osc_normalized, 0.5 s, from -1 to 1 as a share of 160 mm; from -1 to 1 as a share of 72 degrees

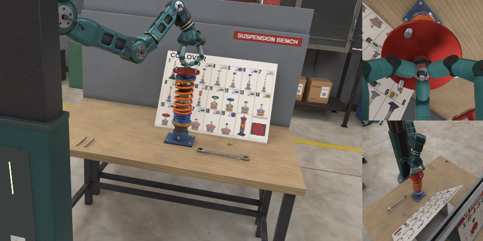R 564 -333 357, 0 0 -100, -27 96 0, 15, tips 0 -17 137, 14 8 137, -13 7 138. Base. Camera -887 -551 692, 92 14 -37, 18 -98 9

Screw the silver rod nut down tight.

[0.007, 0.000, -0.002, 0.002, -0.002, -0.641, 1.00, 0.000, 0.067, -0.054, -0.081, -0.043, -0.078, 0.083, -0.047, -0.082, 0.000, 0.000, 0.000]
